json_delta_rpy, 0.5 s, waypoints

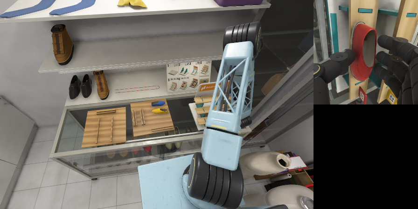R 480 -375 1012, 56 -3 -83, 83 0 56, 35, tips 0 -30 176, 30 28 178, 0 28 179, -30 27 178. Base. Head -12 53. Camera 12 188 1960, 59 -12 -80, -20 -98 0

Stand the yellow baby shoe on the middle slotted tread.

{"arm": {"position": {"x": -5.9, "y": -3.4, "z": 2.8}, "rotation": {"roll": 0.9, "pitch": -9.4, "yaw": -1.3}, "thumb": {"thumb_x": 0.0, "thumb_y": -0.1, "thumb_z": -0.1}, "index": {"index_x": 0.0, "index_y": -0.6, "index_z": -0.1}, "middle": {"middle_x": 0.0, "middle_y": -0.8, "middle_z": -0.1}, "ring": {"ring_x": 0.0, "ring_y": 0.5, "ring_z": 0.0}}}
